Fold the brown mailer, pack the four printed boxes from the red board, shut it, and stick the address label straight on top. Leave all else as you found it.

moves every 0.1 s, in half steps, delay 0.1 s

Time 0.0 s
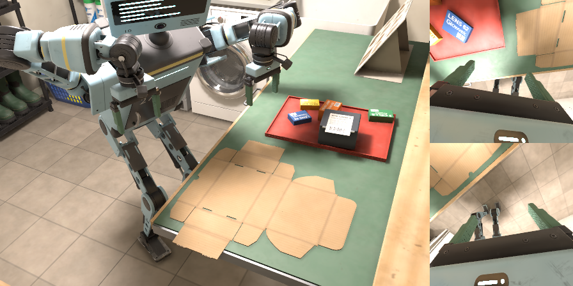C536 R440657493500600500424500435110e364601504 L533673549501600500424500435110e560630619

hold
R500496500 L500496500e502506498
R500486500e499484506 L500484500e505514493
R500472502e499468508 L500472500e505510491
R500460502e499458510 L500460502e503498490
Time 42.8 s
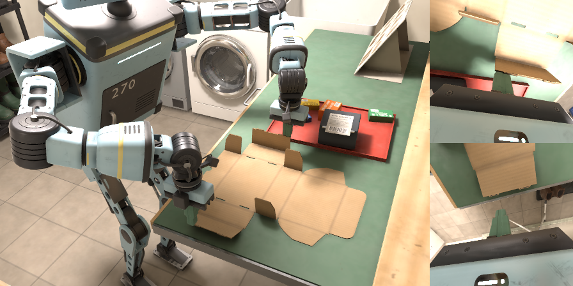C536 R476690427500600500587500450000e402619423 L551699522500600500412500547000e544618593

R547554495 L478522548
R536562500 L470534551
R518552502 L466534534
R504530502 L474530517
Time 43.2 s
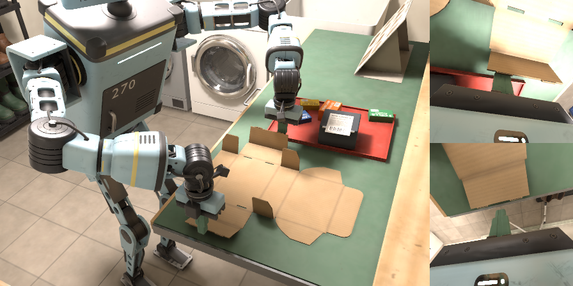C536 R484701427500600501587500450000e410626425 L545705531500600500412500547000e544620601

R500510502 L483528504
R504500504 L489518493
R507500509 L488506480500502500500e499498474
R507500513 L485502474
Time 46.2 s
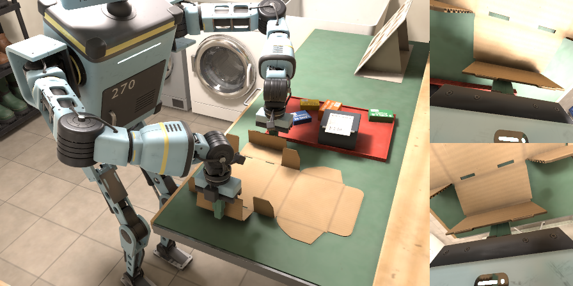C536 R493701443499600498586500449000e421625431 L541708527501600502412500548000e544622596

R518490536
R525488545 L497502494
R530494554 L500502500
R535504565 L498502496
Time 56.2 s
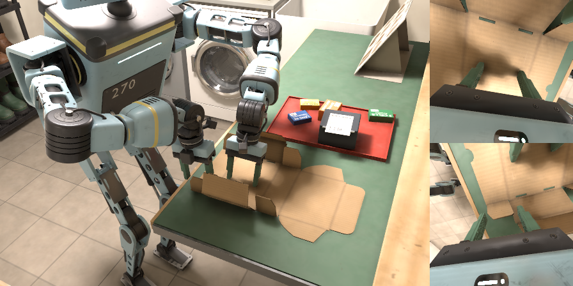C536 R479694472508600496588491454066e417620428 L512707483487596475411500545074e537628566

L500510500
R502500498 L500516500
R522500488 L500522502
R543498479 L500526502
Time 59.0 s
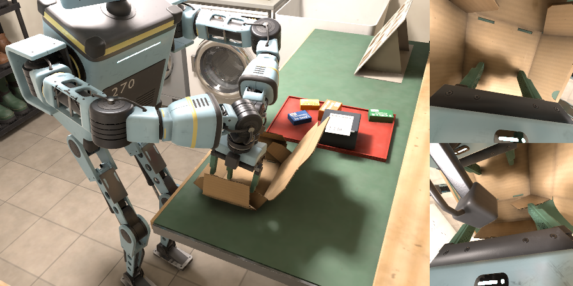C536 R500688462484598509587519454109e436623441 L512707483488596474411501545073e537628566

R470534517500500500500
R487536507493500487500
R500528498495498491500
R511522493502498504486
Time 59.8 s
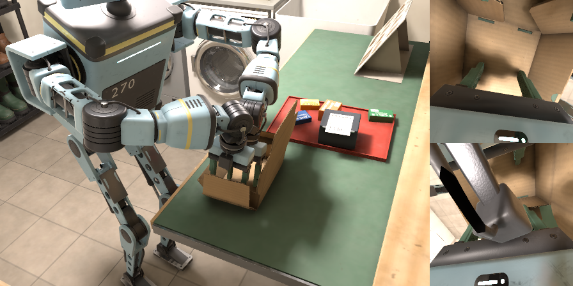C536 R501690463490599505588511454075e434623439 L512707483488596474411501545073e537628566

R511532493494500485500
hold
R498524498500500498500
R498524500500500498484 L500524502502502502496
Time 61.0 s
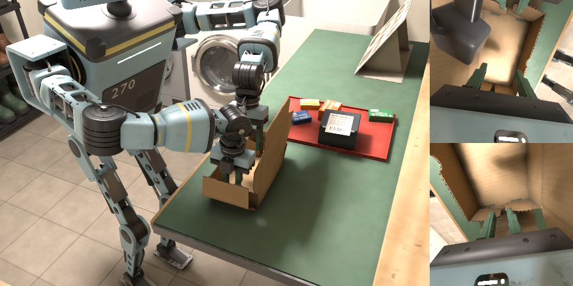C536 R503694462497600502588504453025e433624439 L520677499503598481411511545060e540607578

L546470588502502484500
L548474588500506482500e508480590
L550486584499522478500e505486597
L551496577495540473500e500500601
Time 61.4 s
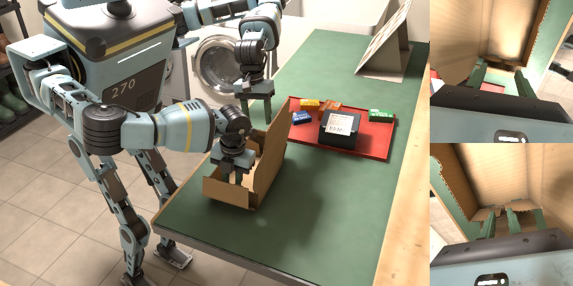C536 R503694462497600502588504453024e433624439 L530672518516596479420525555060e542603599

L549506566493552471500e498512600
L544512552493556473500
L540520539493556475500
L538524533493558473500
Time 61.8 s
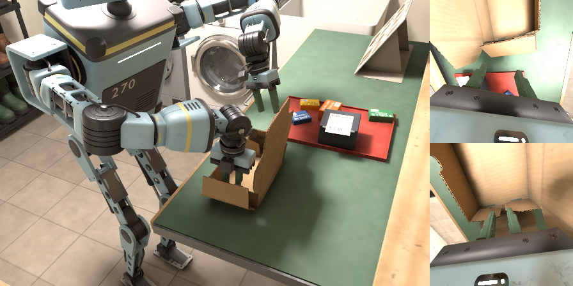C536 R503694462497600502588504453024e433624439 L539675529524591465457542579060e540607620

L537526527493558473500
L536530518493558475500
L535536510493556475500e485522545
L534540506493556473500
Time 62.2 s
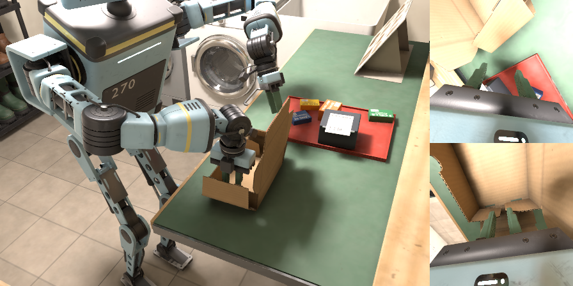C536 R503694462497600502588504453024e433624439 L546681533523585452497550586060e537614633

L532542504493558473500
L530540504493556475500e489530527
L522528503494536483500e494520513
Re500504500 L510512501497514494500e497506506
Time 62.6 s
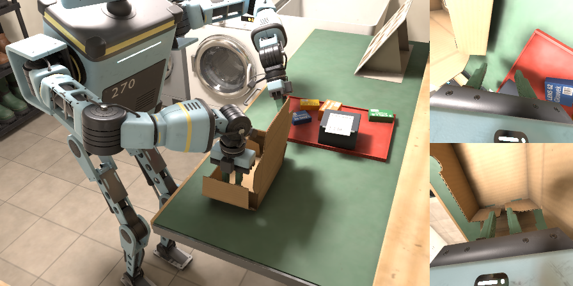C536 R503694462497600502588504453024e433624439 L552689534517578440538551577060e535619638

hold
hold
hold
hold
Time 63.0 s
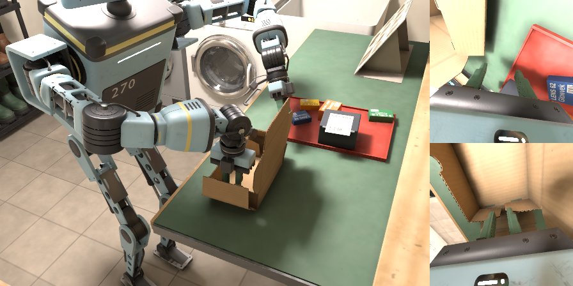C536 R503694462497600502588504453024e433624439 L552689534517578440539551577060e535619638

L481502459492498499500
L461504423482494498503
L454508412476492501500
L458508416473492503489
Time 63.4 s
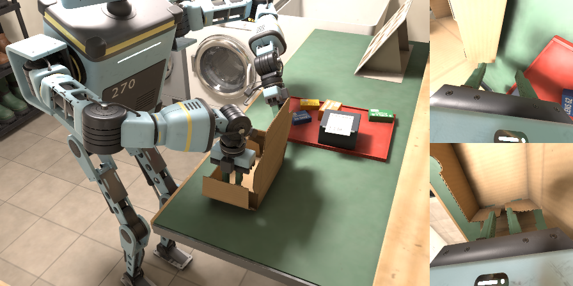C536 R503694462497600502588504453024e433624439 L544690519519569430536561571063e538623630

L462508427482492498500
L469510438495492491489
L476514449508494487500
L481520459518496482500
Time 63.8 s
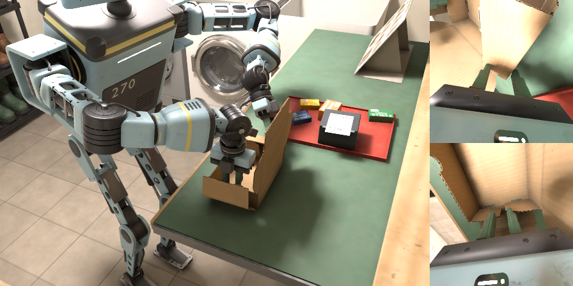C536 R503694462497600502588504453024e433624439 L538692506528567431537559572046e542631616

L489520477526496481500
L495520489532498482496
L500522498534500482500e504478430
L502520500534500482494e502476432
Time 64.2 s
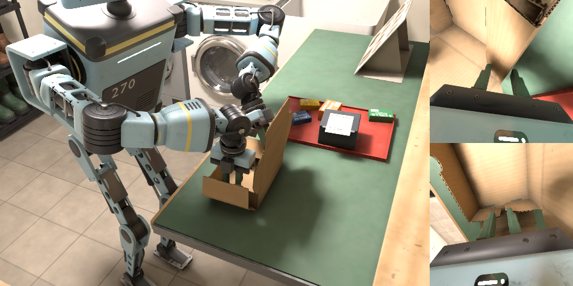C536 R503694462497600502588504453024e433624439 L537695504538575446542538582042e544628600

L504516504534500482500
L505516509534500484490
L507512511530500485490
L507512511523500489490
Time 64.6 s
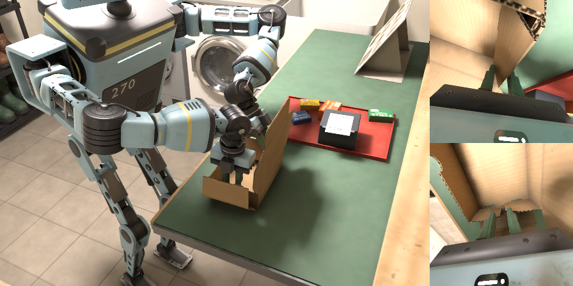C536 R503694462497600502588504453024e433624439 L537698505548580464545512588026e543624588

L507514511519500490474
L507518509515498494500
L504518504508500497500
L504516502504500500500
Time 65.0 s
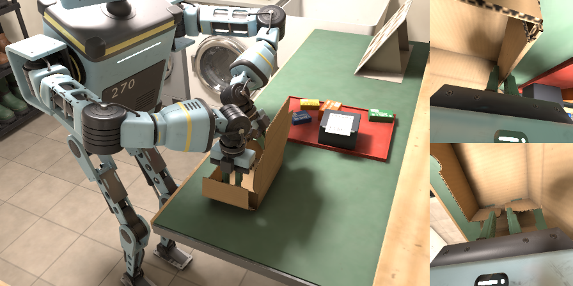C536 R503694462497600502588503453024e433624439 L538699506553580473545500589011e542624583

hold
R498516500
hold
hold
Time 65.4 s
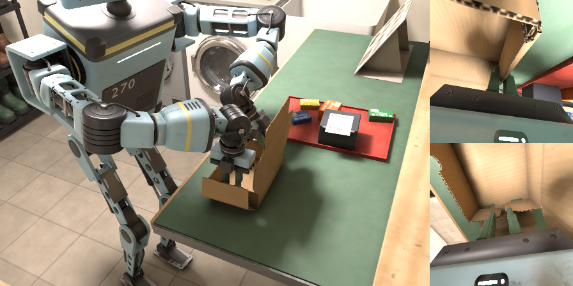C536 R503694462497600502588504453024e433624439 L538699507553580473545500589009e542624583

hold
hold
hold
hold
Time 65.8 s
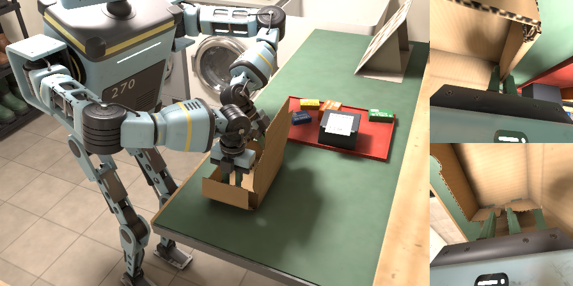C536 R503694462497600502588504453024e433624439 L538699507553580473545500589008e542624583

hold
hold
hold
hold
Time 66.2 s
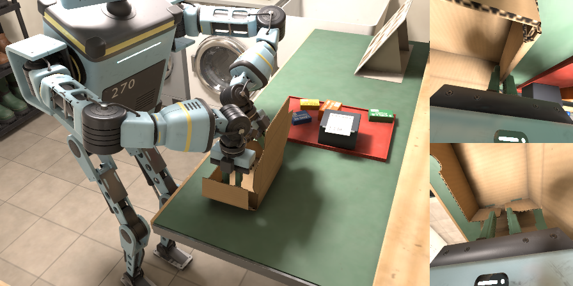C536 R503694462497600502588504453024e433624439 L538699507553580474545500589008e542624583

hold
L502510498
L502502498
L500496498
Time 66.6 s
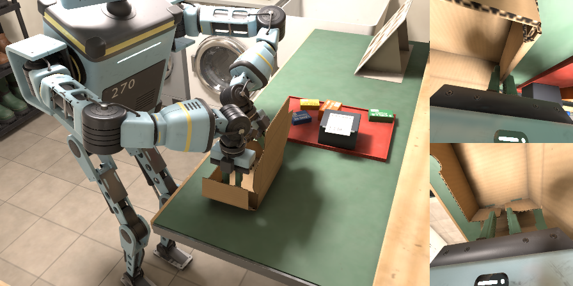C536 R503694462497600502588504453024e433624439 L538699507553580474545499589008e542624582

L500494498
hold
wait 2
L502502502
L504504504
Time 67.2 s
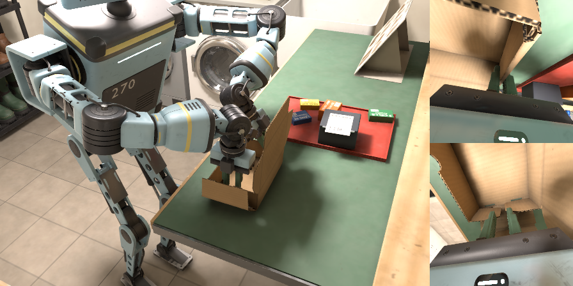C536 R503694462497600502588504453024e433624439 L538698507553580474545499589008e542623582

L504510504498502504509
L502516504500500504490
L502522504500500502497
L502530504
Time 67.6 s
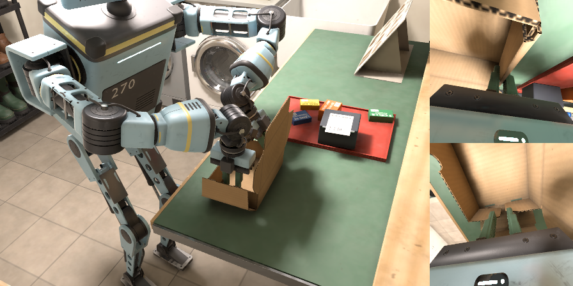C536 R503694462497600502588504453024e433624439 L538699507553580473545500589008e542624583

L502540504
L502550504
L502558504504502504508
L502556502
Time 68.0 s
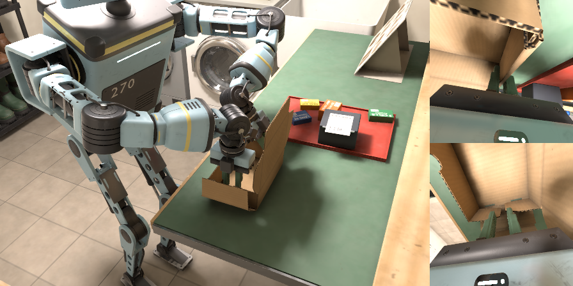C536 R503694463497600502588504453025e433624439 L538703507552581473545500589010e542626583

L502546500
L504546500498502498500
L506544501
L506544501497502494510
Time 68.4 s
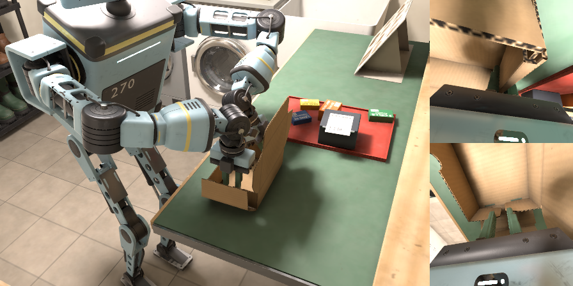C536 R502694463497600502588504453024e433624439 L537704507549583475545500589010e542627583

L506542499495502491504
L510538501495500487500
hold
R498508498500500498513
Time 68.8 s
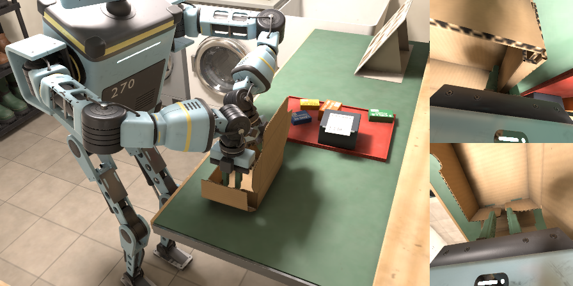C536 R502694463497600502588504453024e433624439 L537705507547585475546501589014e542627583

R499472492497500490500
R496432485494498481509
R487412476495492471500e433450456
R476418465498484468509e413456449
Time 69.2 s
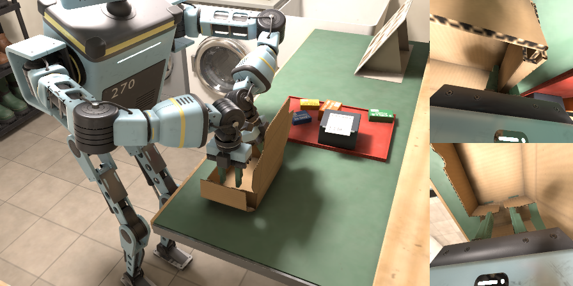C536 R500681460511599498589490456033e424617433 L537705507546585474546502589014e542627583

R476450449495468471500e411480455 Le495520487
R481484439491454475512e420500464
R487502438487446476500
R489512440484442478506
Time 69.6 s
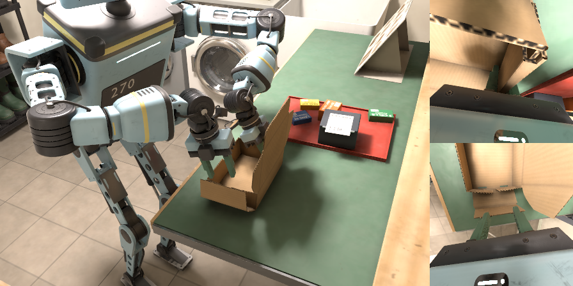C536 R495674450530595499594470481052e406616424 L537705507546585474546502589014e542626583

R494516445484442480500
R498520447484444480503
R505526456484444478500
R510532463484444478500
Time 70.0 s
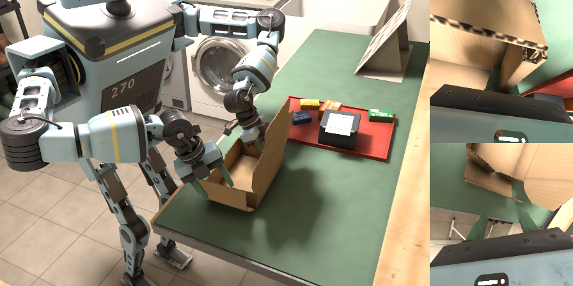C536 R494677438545589503586455526061e394622421 L537705507546585474546502589014e542626583

R514536469484444480500
R517536474484442478500e488528499
R519538476484444478500
R520538480484448478500
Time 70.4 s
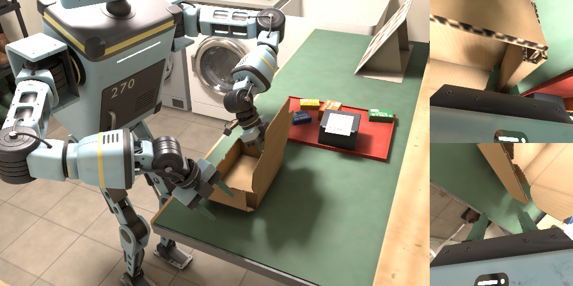C536 R496685432556582515558449563061e391629421 L537705507546585474546502589014e542626583

R532524520492470479500
R543510563504494480500
R548504584514504480500e521516507
R546508584518508480492
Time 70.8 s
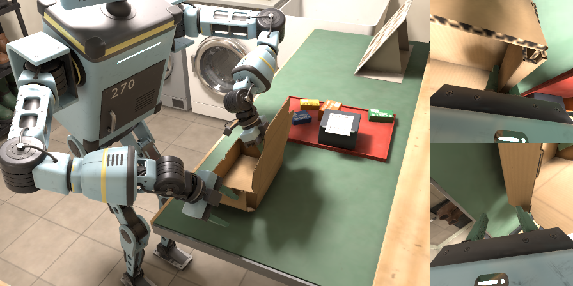C536 R503688440565572523538443573061e394635422 L537705507546585474546502589014e542626583

R540514571508508485500
R533518560495508491492
R529518548484506500500
R522522537477504507500
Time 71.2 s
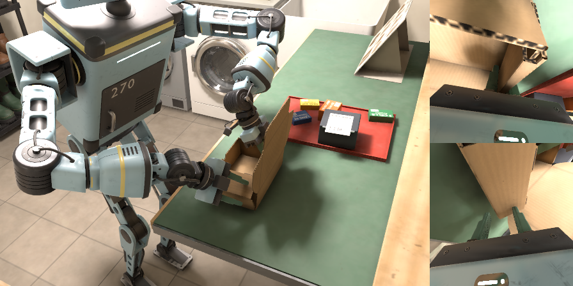C536 R511691455573565521536437569046e401638424 L537705507546585474546502589014e542626583

R516522520471504511500
R509522507466502514496
R506520501464500516500
R502520496464500516493
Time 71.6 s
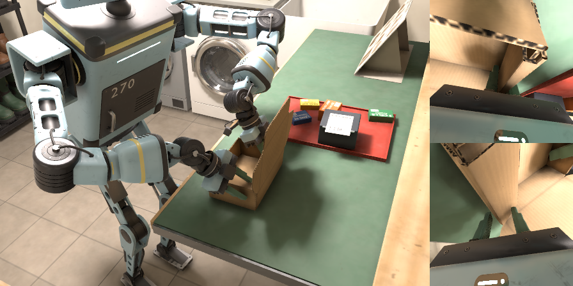C536 R513695459567575501542461582042e410638427 L537705507546585474546502589014e542626583

R501520492466502518500
R499518490468500518493
R498512486472500517500
R498512486476500513490
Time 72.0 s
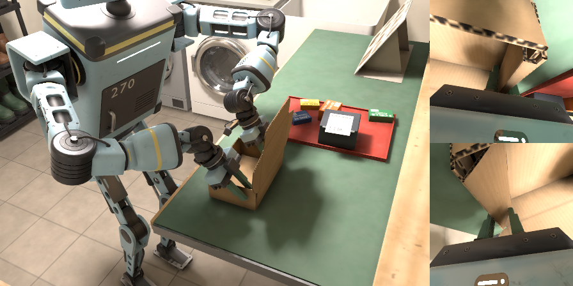C536 R513698458557580482546487588028e418635430 L537705507546585474546502589014e542626583

R498506486481500510471
R498502486485502508500
hold
hold
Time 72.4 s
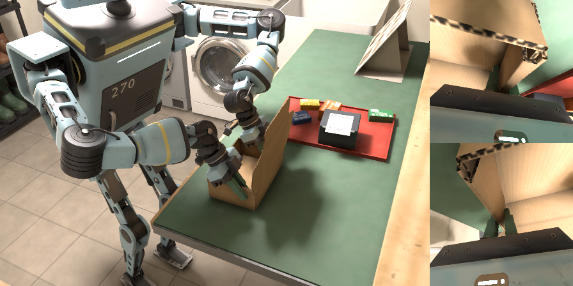C536 R512698458553581474546499589012e421634432 L537705507546585474546502589014e542626583

hold
hold
hold
R503502492498500502500
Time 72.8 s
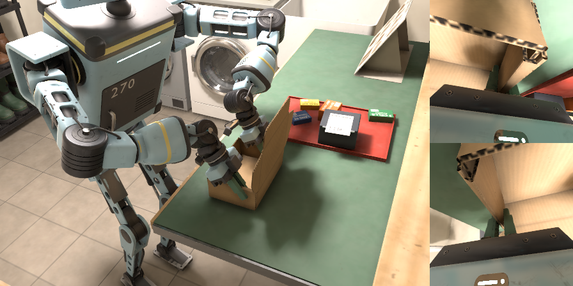C536 R512698457553581474546499589011e421634432 L537705507546585474546502589014e542626583

hold
hold
hold
hold
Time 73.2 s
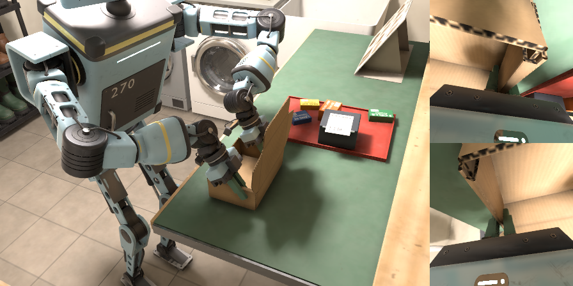C536 R512698457553581474546499589009e421634432 L537705507546585474546502589014e542626583

hold
hold
hold
hold
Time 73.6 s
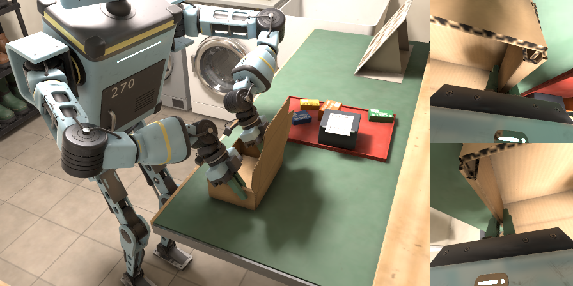C536 R512698457553581473546499589008e421634432 L537705507546585474546502589014e542626583

hold
hold
hold
hold
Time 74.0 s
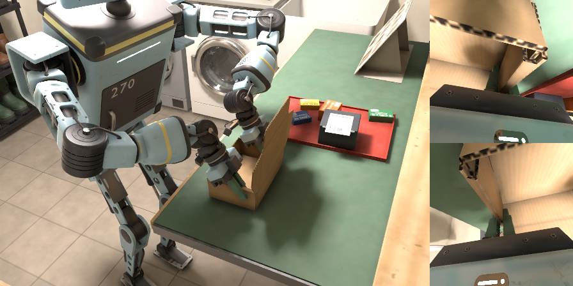C536 R512698457553581473546500589008e421634432 L537705507546585474546502589014e542626583

hold
R504498496
R506494499
hold
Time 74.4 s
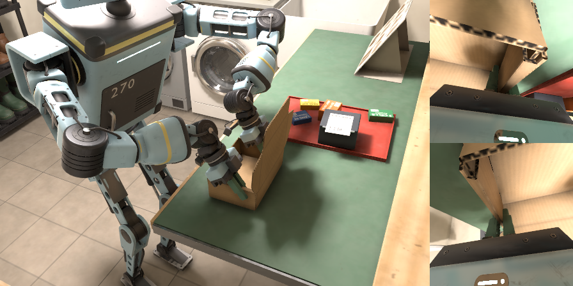C536 R512698457552581473546500589008e422633432 L537705507546585474546502589014e542626583

hold
R504500498502500500500
hold
R504500498
hold
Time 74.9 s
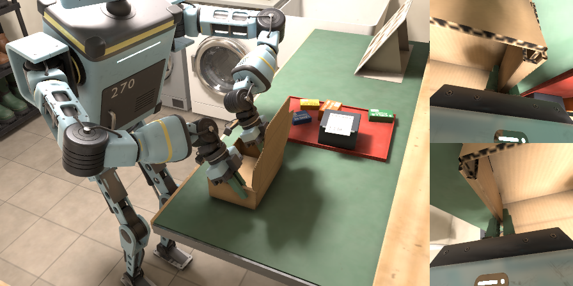C536 R512697457552581472546501589008e422633432 L537705507546585474546502589014e542626583

hold
R503506494
R501512492
R501516492
R501520492
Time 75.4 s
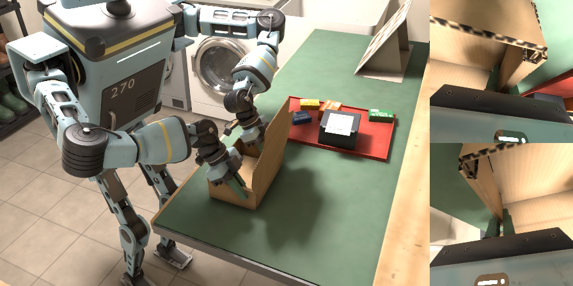C536 R512698457553581473546499589008e421634432 L537705507547585474546502589014e542626583

R501526494
R501536494
R501544494
R501554494
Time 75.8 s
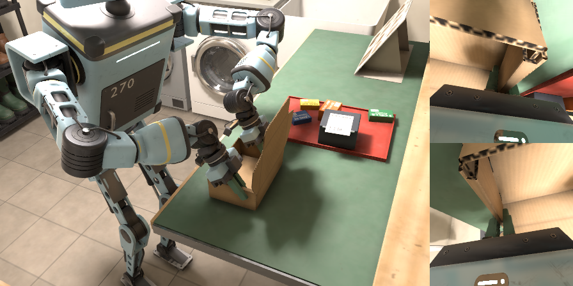C536 R512698457554580473546499589008e421634432 L537705507547584474546502589014e542626583

R501564494500500504509
R499572494
R501572494
R505548493
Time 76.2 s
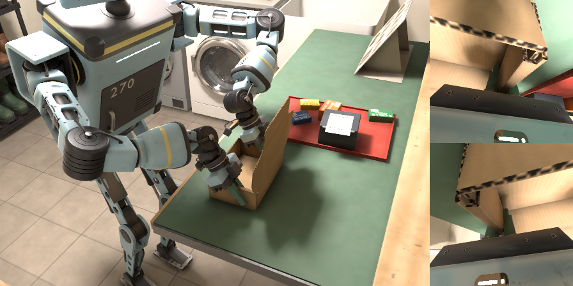C536 R512704457551582474546499589010e422637433 L537705507546585474546502589014e542626583

R505546491
R505544491497500494510
R505544491495500493504
hold
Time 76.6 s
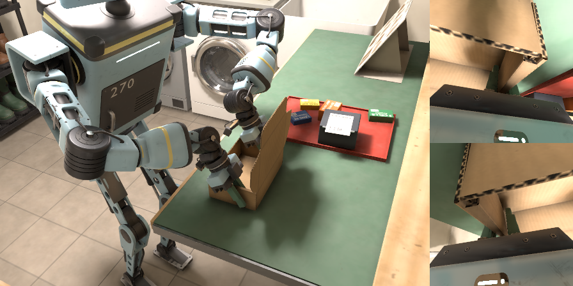C536 R511704457549584476546499589014e422636433 L537705507547585474546502589014e542626583

R507540489
hold
hold
R509522491493500489508 L510518501496498485509
R509502493493500489514e496500498 L508498501498498486514
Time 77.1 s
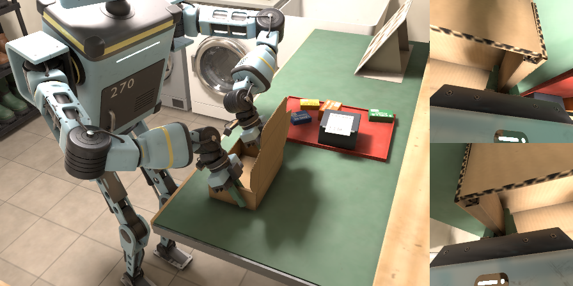C536 R511704458548584476546499589027e422636433 L537705507547585475545501589022e542626583

R504474496493500493500 L500468502497500490500
R494446501498502498500 L489436505498498498503
R477422507508512503500 L482418516497484508500
R466420502515526506504 L481420528494468517500
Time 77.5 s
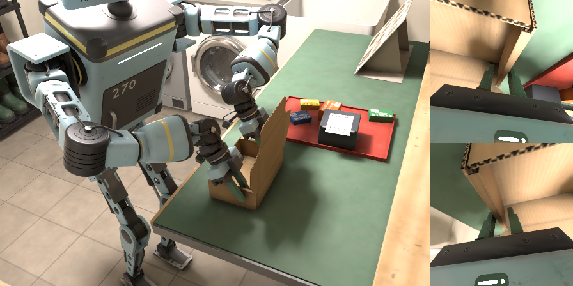C536 R510693458547585475549498587028e421629431 L535692509547585477541503591031e543620585

R466438494522540505500 L488438533489456521500e503470529
R469456486526552501500 L496456536486444520503
R472470483526556499500 L500470534484440520500
R474474481525558497504e485492492 L500474532484440520500
